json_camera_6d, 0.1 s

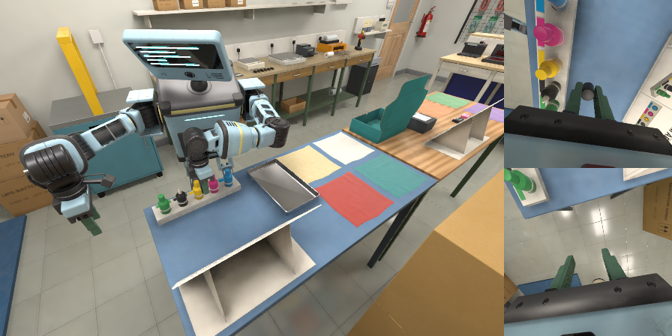R -432 152 619, 1 77 63, 53 53 -66, 50. L -178 77 842, 1 78 63, 52 53 -67, 22. Base. Camera 740, -1 -78 -63
{"right": {"position": [-0.432, 0.152, 0.619], "rotation": [0.851, -0.340, 0.401, 0.525, 0.534, -0.663], "gripper": 0.050}, "left": {"position": [-0.178, 0.077, 0.842], "rotation": [0.852, -0.334, 0.403, 0.524, 0.529, -0.667], "gripper": 0.022}, "base": [0.000, 0.000, 0.000]}

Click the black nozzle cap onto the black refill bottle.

{"right": {"position": [-0.432, 0.151, 0.619], "rotation": [0.851, -0.340, 0.400, 0.525, 0.534, -0.663], "gripper": 0.050}, "left": {"position": [-0.220, 0.073, 0.852], "rotation": [0.843, -0.342, 0.416, 0.539, 0.524, -0.660], "gripper": 0.000}, "base": [0.000, 0.000, 0.000]}
